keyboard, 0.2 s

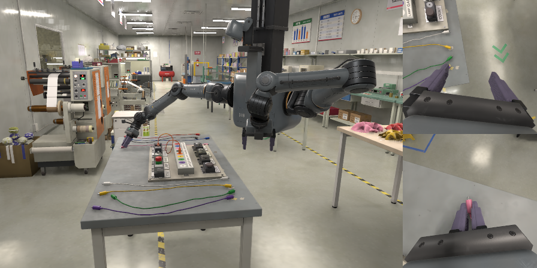R -504 562 1923, -46 80 -39, -63 2 78, 13. L 227 340 1161, 9 87 49, 98 0 -18, 94. Base. Camera 1408, 0 24 97, 100 -1 0

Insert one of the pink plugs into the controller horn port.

R> d13 r19 s4 e4 l6 x13
